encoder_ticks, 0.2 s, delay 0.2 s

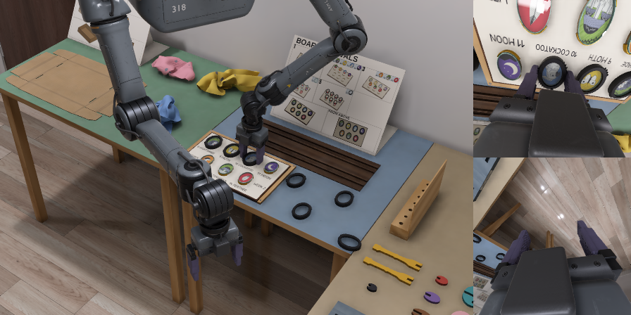R joints 19 -2 -7 78 1 -97 7, 537 -183 247, 0 0 -100, 0 -100 0, 94. L joints 13 39 -118 93 8 -53 46, -24 190 27, 0 0 -100, -86 -50 0, 53. Torso joints 771. Base. Camera 1437 -554 1361, -70 33 -63, 43 90 0
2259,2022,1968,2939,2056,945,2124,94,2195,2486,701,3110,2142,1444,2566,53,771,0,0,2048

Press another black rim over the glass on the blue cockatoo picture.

2259,2022,1968,2938,2056,945,2124,94,2195,2486,701,3110,2141,1443,2566,76,771,0,0,2048
